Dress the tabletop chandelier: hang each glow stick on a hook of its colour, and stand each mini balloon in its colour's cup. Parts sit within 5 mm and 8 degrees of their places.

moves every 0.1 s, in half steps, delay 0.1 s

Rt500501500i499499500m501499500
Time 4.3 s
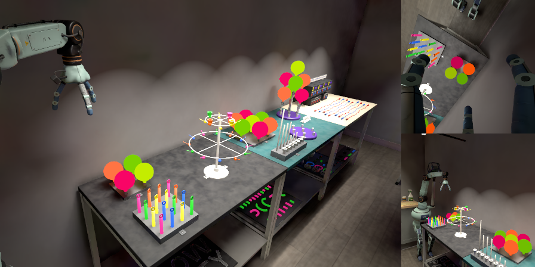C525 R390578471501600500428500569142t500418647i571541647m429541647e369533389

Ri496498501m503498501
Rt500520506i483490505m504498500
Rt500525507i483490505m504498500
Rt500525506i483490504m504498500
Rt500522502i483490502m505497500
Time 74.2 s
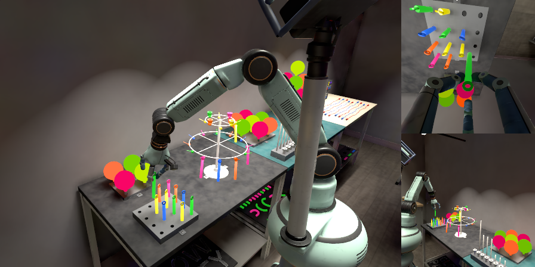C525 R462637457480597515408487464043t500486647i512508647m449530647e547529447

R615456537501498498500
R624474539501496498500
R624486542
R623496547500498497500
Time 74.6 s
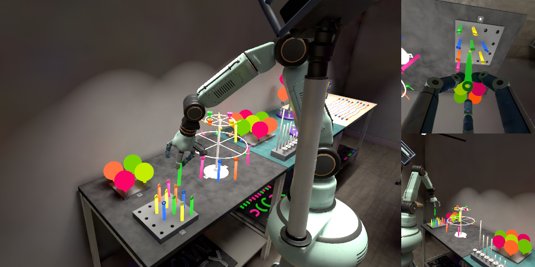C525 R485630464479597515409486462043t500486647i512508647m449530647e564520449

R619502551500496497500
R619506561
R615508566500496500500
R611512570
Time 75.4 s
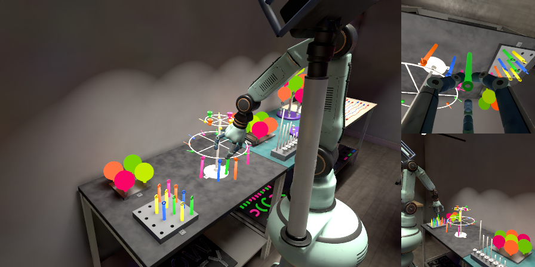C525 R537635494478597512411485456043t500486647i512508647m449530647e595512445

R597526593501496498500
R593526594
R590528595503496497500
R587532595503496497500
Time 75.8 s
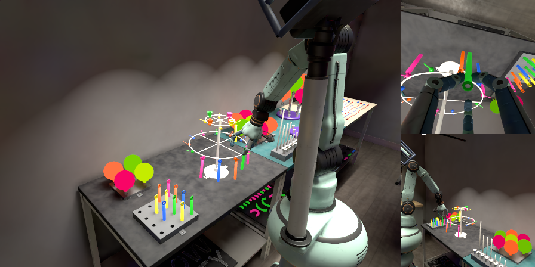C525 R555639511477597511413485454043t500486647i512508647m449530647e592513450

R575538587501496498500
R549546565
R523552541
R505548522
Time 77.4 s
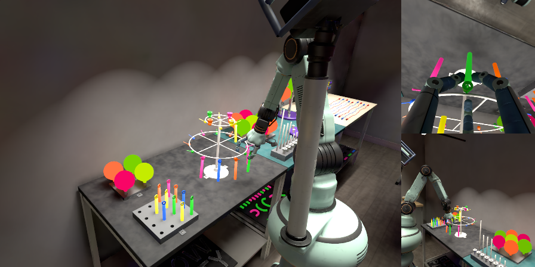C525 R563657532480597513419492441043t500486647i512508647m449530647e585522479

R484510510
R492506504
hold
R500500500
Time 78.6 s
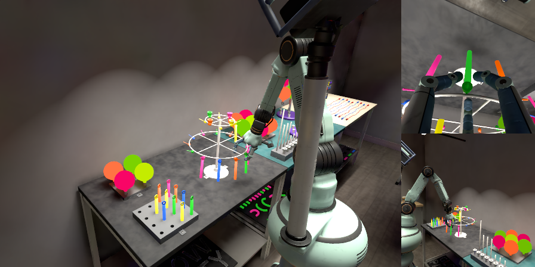C525 R560659533480597514419492441048t500480646i516510647m451528647e583524482

Ri503501500
Rt500498500i503502500
Ri503502500
hold
hold
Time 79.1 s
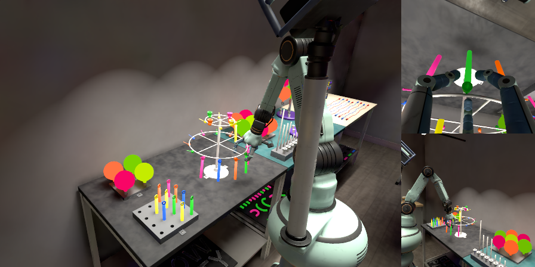C525 R560659533480597514419492441054t500475647i520512647m451528647e583524482

R500486500
R500470500
R497452497
R491438489
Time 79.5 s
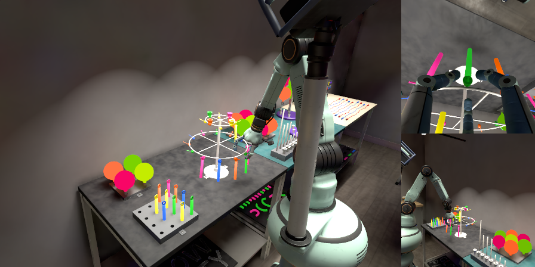C525 R560653533480597514419492442054t500475647i521512647m451528647e585521477

R473440467
R453450442
R435466422
R424480410499500502500
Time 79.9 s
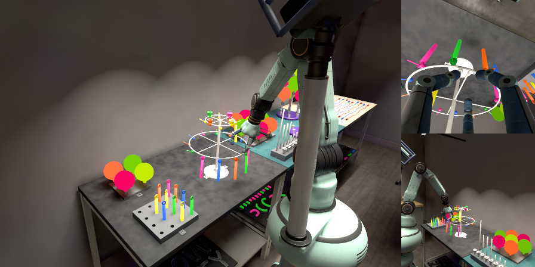C525 R551642522481597514419493442054t500475647i521512647m451528647e587515461

R418492405499502502500
R418498405499504504500
R417502406499506504500
R417506406499508504500
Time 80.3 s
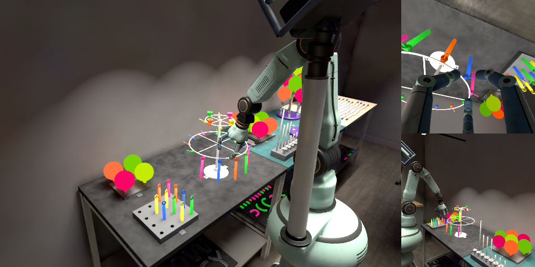C525 R535641504480597515418492444054t500475647i521512647m451528647e587514455

R415510405498508506500
R417512406499510507500
R417516406499510507500
R415520405499510507500
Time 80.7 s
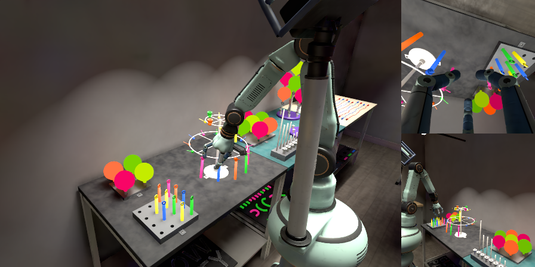C525 R514643481477596518414489450054t500475647i521512647m451528647e579515452

R417522406500512506500
R417522406500512506500
R417524409499512507500
R417526409499512507500
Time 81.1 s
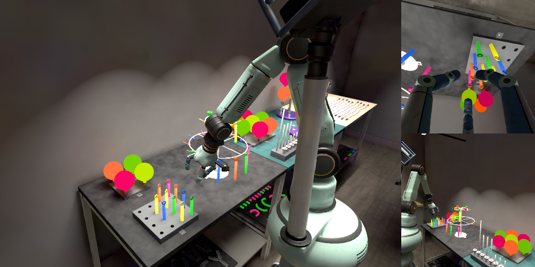C525 R498647464476595521411487457054t500475647i521512647m451528647e568518450

R417528409500514506500
R417528412502514507500
R427526422502512507500
R441524434500510506500
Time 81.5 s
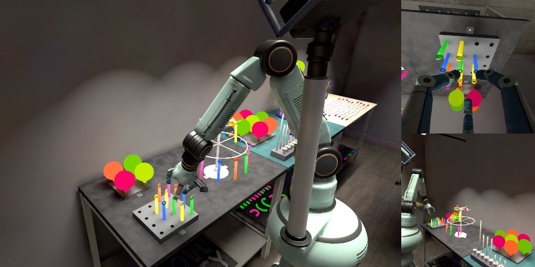C525 R480652444474593526407483467054t500475647i521512647m451528647e552526441

R458520454500508506500
R475514474
R491508489
hold
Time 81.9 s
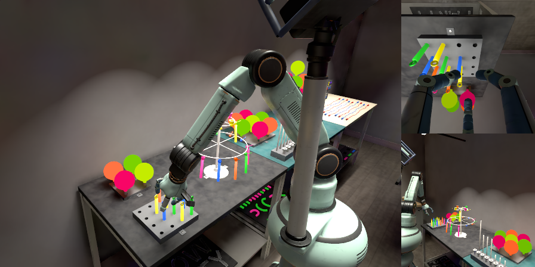C525 R471656436473592528406481471054t500475647i521512647m451528647e543532435

R502500501500500500500
hold
B501500500
B509498501
B523494502
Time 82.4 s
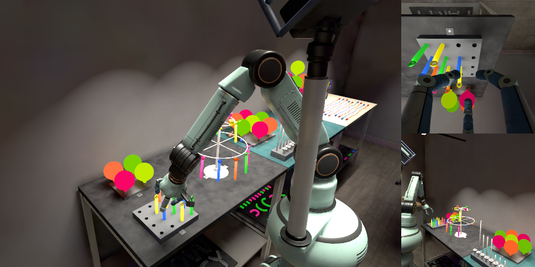C525 R471656436472592528406481471054t500475647i521512647m451528647e542532436

B537490502
B547488503
B550488504
B545489503
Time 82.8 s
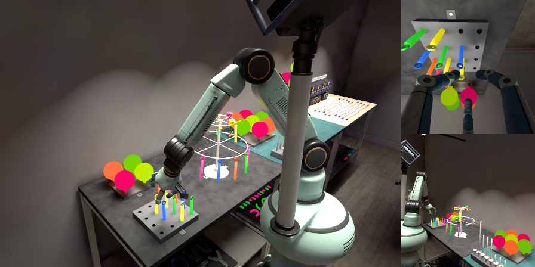C525 R464656448472592528406480471054t500475647i521512647m451528647e535532447

B534492502
B518495501
R502498494
hold
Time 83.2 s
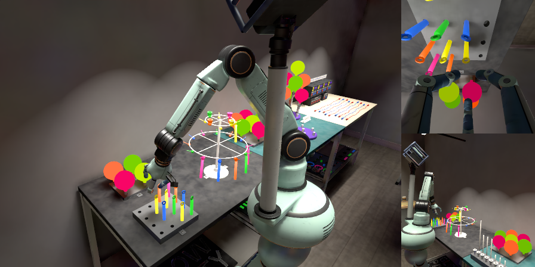C525 R455656462472592527407481470054t500475647i521512647m451528647e527532460

hold
hold
hold
hold
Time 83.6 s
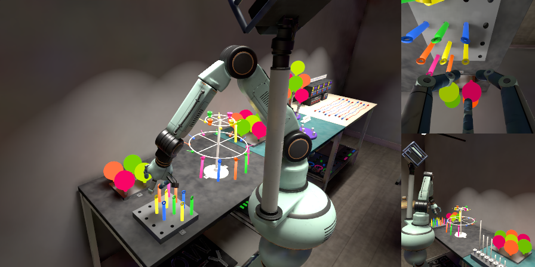C525 R456656460472592527407481470054t500475647i521512647m451528647e527532460

hold
R502510501
R500522506
R499534510
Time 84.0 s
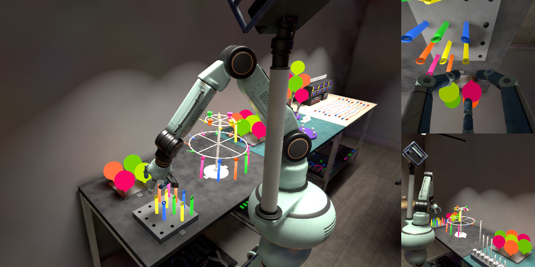C525 R456658461472592527407481470054t500475647i521512647m451528647e526533460

R499544510
R499550507
R500552503
R500542500
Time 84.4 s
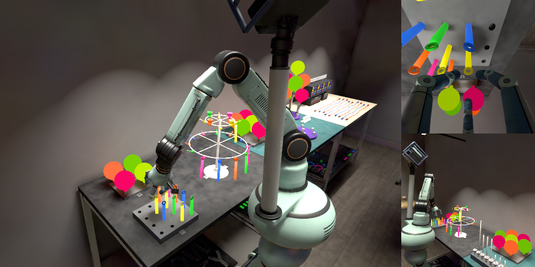C525 R456668462472592527407481470054t500475647i521512647m451528647e519539459

R500528500
R500514500
hold
hold
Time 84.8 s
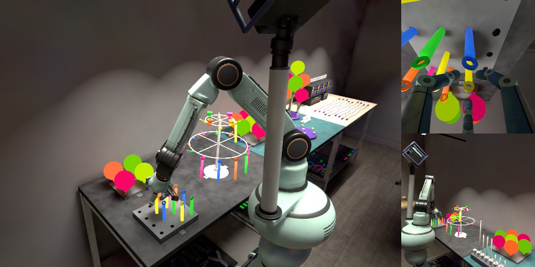C525 R456673462472592527407481470054t500475647i521512647m451528647e517542459

Rt500503501i498498501
hold
Rt500503501i498498501
Rt500504500i497499500
Rt500504500i497499500
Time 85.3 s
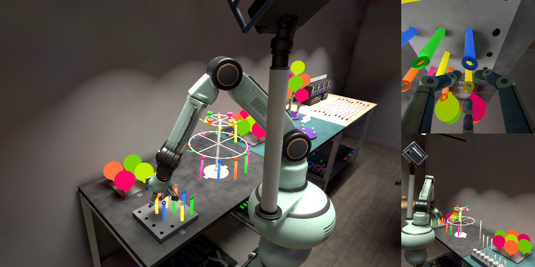C525 R456673462472592527407481470051t500479648i519511648m451528647e517541459

Rt500505500i497498500
Rt500505499i497498500
Rt500504499i496498499
Ri496498499
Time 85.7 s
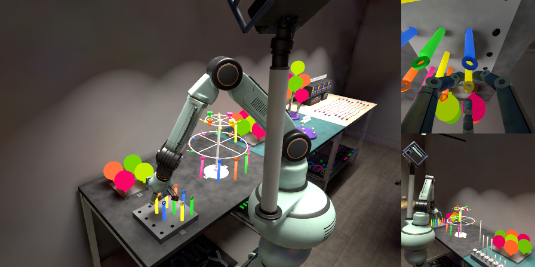C525 R456673462472592527407480470043t500485647i515509648m451528647e517541459

hold
Rt500502500i496497499
Rt500503500
R500498500i496497498
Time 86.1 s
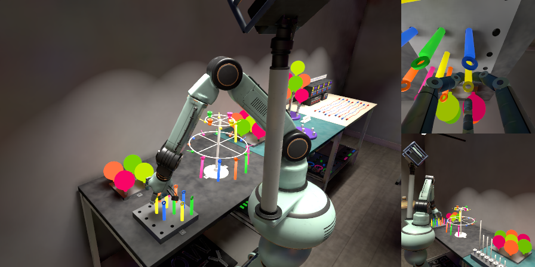C525 R456673462472592527407480470041t500486647i513508647m451528647e517541459

R500486500t500504499i495496498
R500470500t500503498i495495497
R503444500i496495497
R504418501500502500500
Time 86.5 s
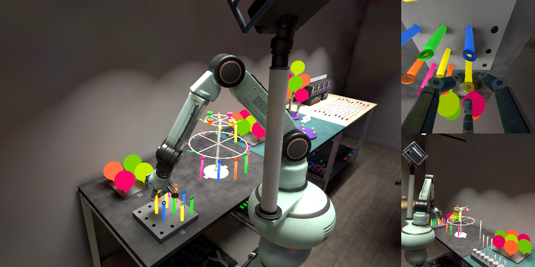C525 R456668462472592527407481470040t500487647i512508647m451528647e519539459

R512396510500506500500
R524386521500510500500
R543392533500516500500
R558406543501522498500
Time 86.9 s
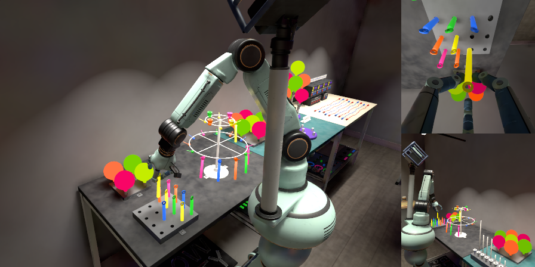C525 R462642467473592529405480477040t500486647i512508647m451528647e539524464

R573420556500530497500
R582438564500534497500
R590452573501536498500
R592462578501538498500
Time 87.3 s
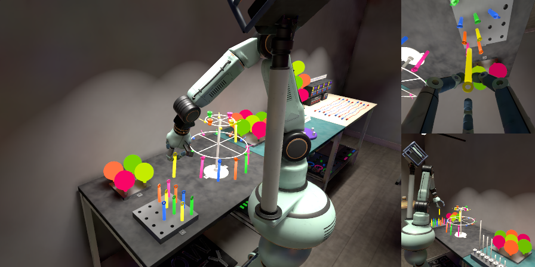C525 R480628480481592534402480500040t500486647i512508647m451528647e558516470

R592466580501536498500
R592466583500532497500
R589466583500530497500
R586468584501528498500
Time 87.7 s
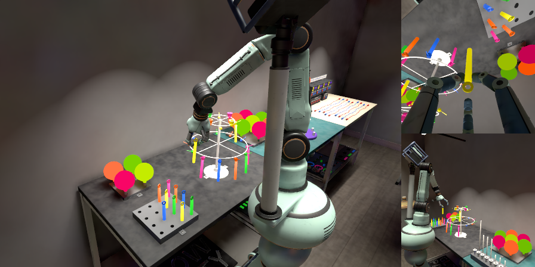C525 R500620498490593536405481524040t500486647i512508647m451528647e578512473

R587470586501526498500
R584470587501524498500
R576476583501520498500
R566488577501518498500
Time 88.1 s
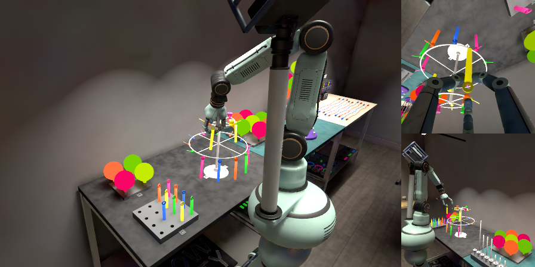C525 R517614514496593537410481538040t500486647i512508647m451528647e589512470

R546510560504514498500
R526530540
R511536525501502498500
R502530513
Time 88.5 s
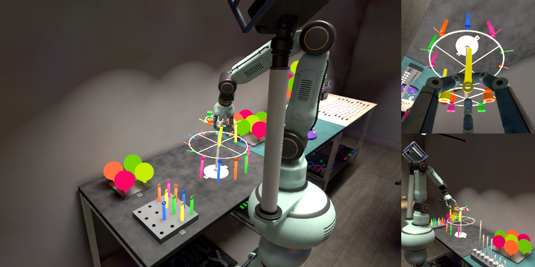C525 R526618525499593538413481545040t500486647i512508647m451528647e591512466

R500518506
R500506503
hold
hold
R499502504500498497500
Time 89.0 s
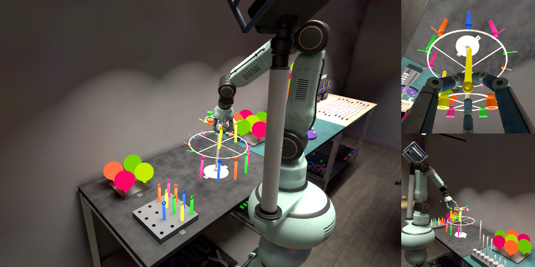C525 R526621526500593538413481545040t500486647i512508647m451528647e587512468

R499504510497494495500
R500508516
R499510520498498499500
R501512524
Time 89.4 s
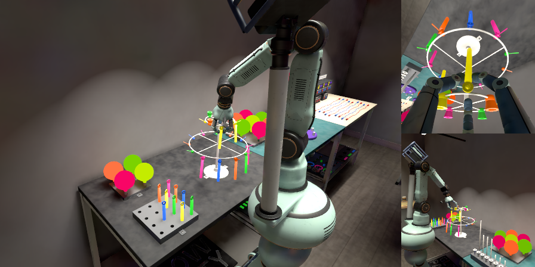C525 R526622529501593536411484543040t500486647i512508647m451528647e584512469

R499514526
R499514523
R501510517
R501504508
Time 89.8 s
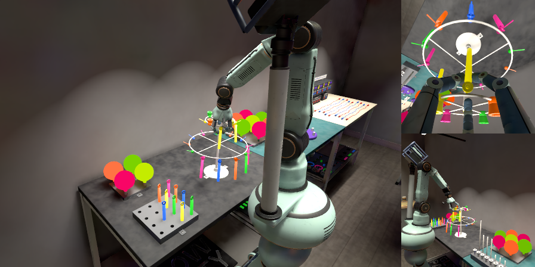C525 R526625533501593536411485543040t500486647i512508647m451528647e580512472

hold
hold
Rt500497499i503501500
hold
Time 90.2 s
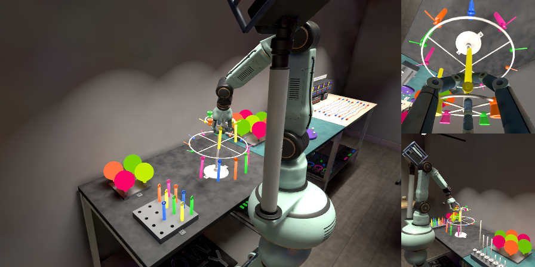C525 R526625534501593536411484543040t500486647i512508647m451528647e580512472

Rt500497499i503502500
Rt500497499i502502500
Rt500495500i502502500
Rt500494501i503501500
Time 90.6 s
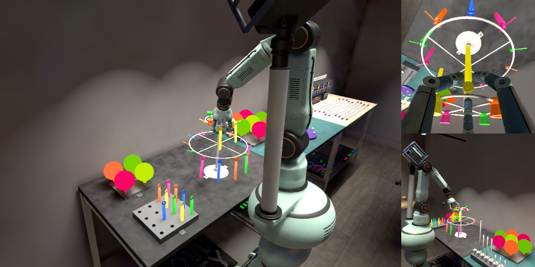C525 R526625534501593536411484543045t500483645i515509647m451528647e580512472

Rt500494501
Ri503501500
Ri503501500
Ri503502500
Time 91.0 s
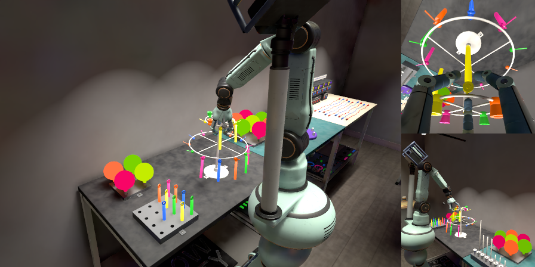C525 R526625534501593536411484543052t500475646i518511647m451528647e580512472

Ri503501500
Ri502501500
R500498500
R500486500
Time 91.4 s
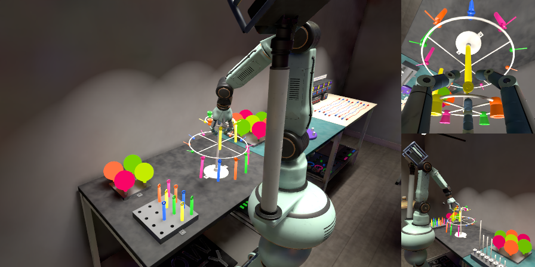C525 R526625534501593536411484543054t500475646i521512647m451528647e580512472

R498472499
R500454494
R499444486
R495450459499498502500
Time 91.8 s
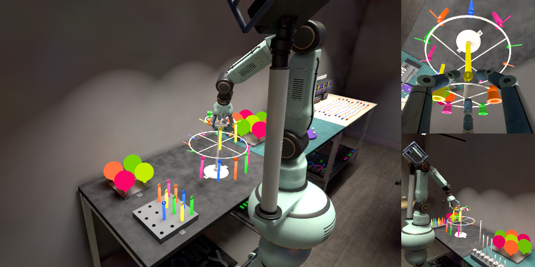C525 R526616533501593536411484542055t500475646i521512647m451528647e586512468

R488464430497494500500
R479488407496492499500
R469510395496492499500
R453530397493492499500
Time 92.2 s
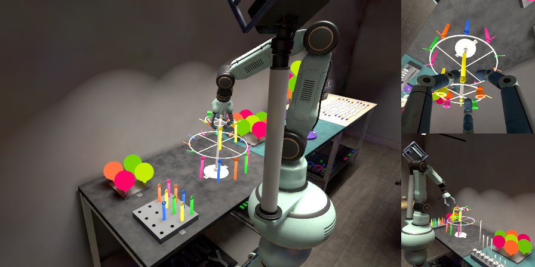C525 R521612514499594535409485538055t500475646i521512647m451528647e594512467

R442546401492490501500
R434556408492490501500
R433560412493490499500
R429564416493488499500
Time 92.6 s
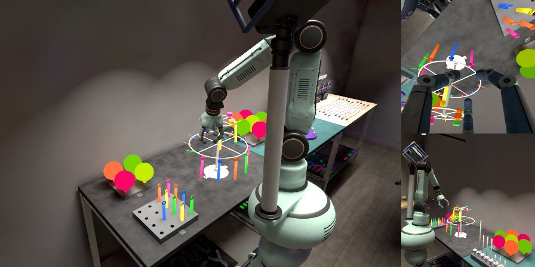C525 R509622496497595531407486533055t500475646i521512647m451528647e584512472

R427566420492488501500
R425568421492488501500
R426568424492490501500
R424570425492490501500
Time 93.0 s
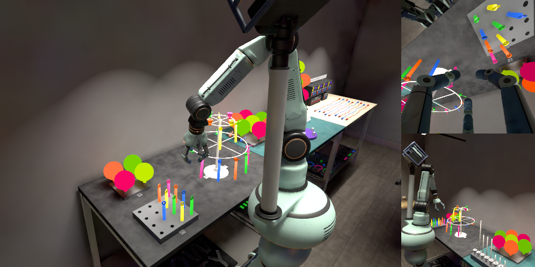C525 R493636478495596526404488525055t500475646i521512647m451528647e561515471

R423570427492488501500
R424572428492488501500
R425574431493490502500
R432576438494490500500
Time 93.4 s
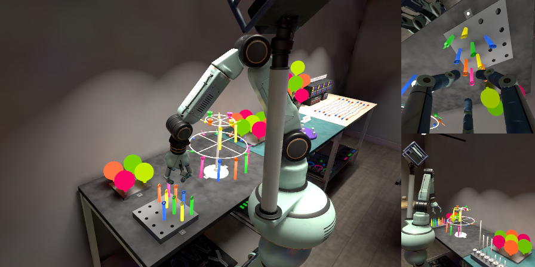C525 R474653461494598521402490518055t500475646i521512647m451528647e534527463

R443578449494492500500
R466574472496494502500
R486566488
R497550497
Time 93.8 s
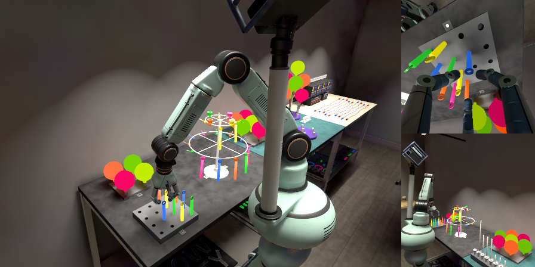C525 R466668454493598518401491513055t500475646i521512647m451528647e521538458

R500534500
R502518501
R500508500
R500502500
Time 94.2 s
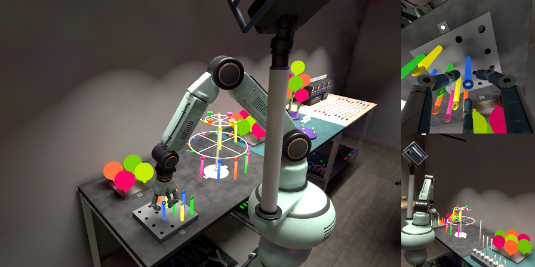C525 R466673454493598518401490513055t500475646i521512647m451528647e518541458

hold
Rt500503501i497499501m497502500
hold
Rt500503501
Rt500503501i498498501
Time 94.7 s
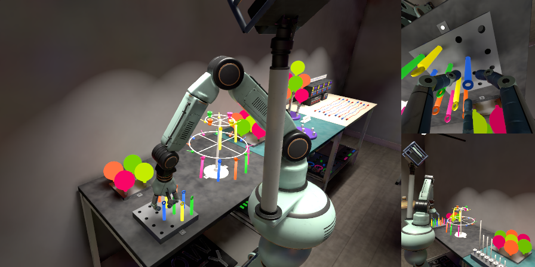C525 R466673453493598518401490513053t500478647i519512648m449530647e518541458

Rt500504500i497498500
Rt500505500i497498500
Rt500506499i496498499
Rt500505499i496498499
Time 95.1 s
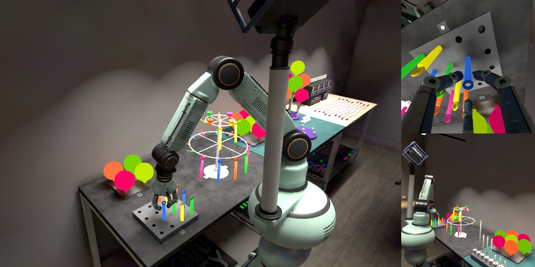C525 R466673453493598518401490513048t500483648i517510648m449530647e518541458

Ri496498499
Ri497498499
Ri496497499
Rt500502499
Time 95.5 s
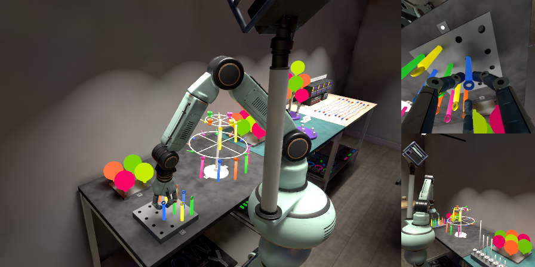C525 R466673453493598518401490513044t500486647i514509647m449530647e518541458

Rt500503499i496496498
R500498500t500504499i496495498
R500486500i496495497
R500468500i496494497
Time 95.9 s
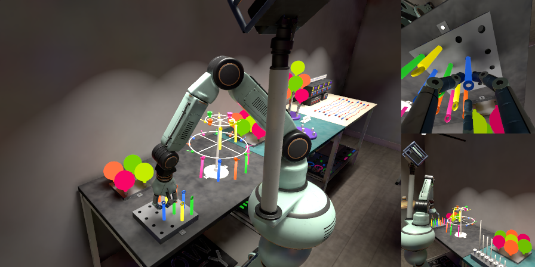C525 R466673454493598518401490513043t500486647i513508647m449530647e518541458

R500438503500502500500
R499414510500506500500
R497396529500516500500
R491394550500528500500
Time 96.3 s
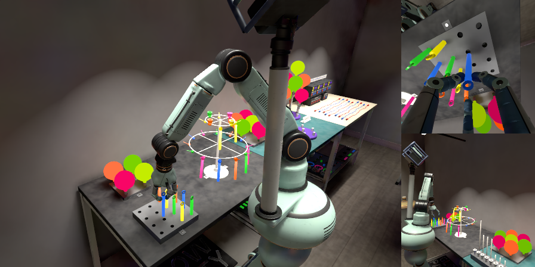C525 R466657455493598518402490517043t500486647i513507647m449530647e528531461

R487406578500542500500
R484428599501552498500
R481448612501560498500
R482462621500564500500
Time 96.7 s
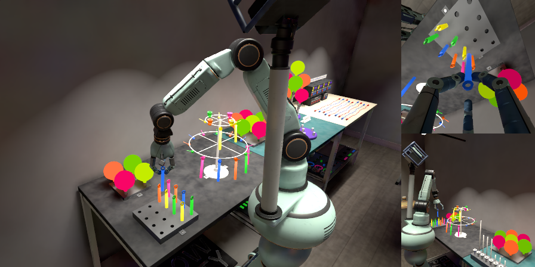C525 R463638474499598519413490549043t500486647i513507647m449530647e534527470

R489478624500566500500
R496488625501568498500
R505496627501570498500
R511502627503572500500
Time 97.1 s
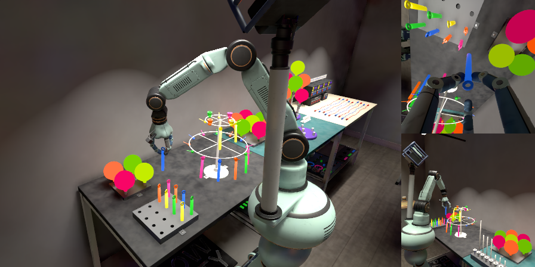C525 R462634498508598517443491582043t500486647i513507647m449530647e532530479

R518508625503572500500
R523512622502570501500
R526516621502570501500
R530518622501570498500
